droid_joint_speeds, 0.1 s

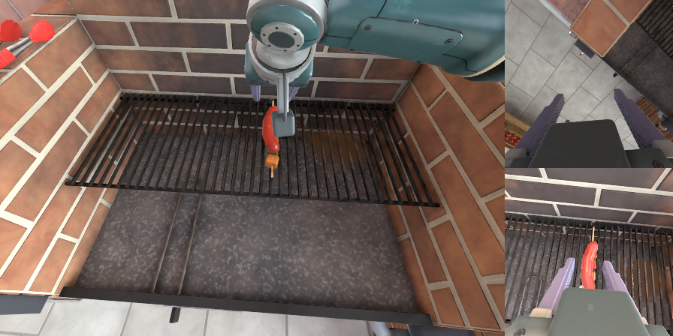R joints 14 32 -35 101 0 -87 81, 372 -288 135, 41 -40 -82, -71 -71 0, 45. L joints 74 48 -57 78 74 -108 25, 397 295 329, 0 0 -100, 0 -100 0, 80. Torso joints 840. Camera 153 -47 382, 41 -36 -83, -66 -75 0

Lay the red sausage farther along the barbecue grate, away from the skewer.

[0.03, 0.03, -0.04, 0.04, 0.03, -0.04, 0.03, 0.44, 0.26, -0.06, 0.02, -0.09, 0.06, -0.24, -0.01, 0.00, -0.095]
